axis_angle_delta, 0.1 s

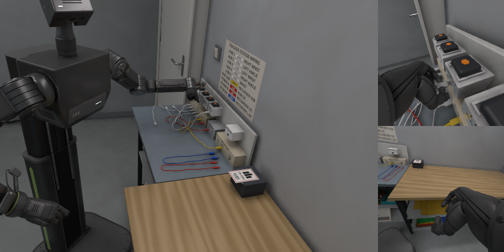R 270 -316 181, -13 51 -85, 97 26 0, 14, tips 14 20 90, 14 58 91, 6 36 62, -8 34 55, -18 33 50. L 268 782 121, 40 33 -86, 71 -70 6, 1, tips 14 -29 90, 15 -47 93, 5 -38 53, -8 -36 47, -18 -36 42. Base. Camera 802 -714 843, -31 81 -49, 91 41 10

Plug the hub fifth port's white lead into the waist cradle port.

right position: 0.0 0.0 0.0; rotation: 0.91 0.42 0.04 0.1; thumb: 0.0 0.0 0.0; index: 0.0 0.0 0.0; middle: 0.0 0.0 -0.1; ring: 0.0 0.0 -0.1; little: 0.0 0.0 0.0
left position: 0.1 0.1 -0.1; rotation: -0.05 0.04 1.00 0.5; gripper: 0.0; thumb: 0.6 -2.4 -1.8; index: 0.5 2.2 -1.9; middle: 0.0 0.0 0.0; ring: 0.0 0.0 0.0; little: -0.1 0.0 0.0
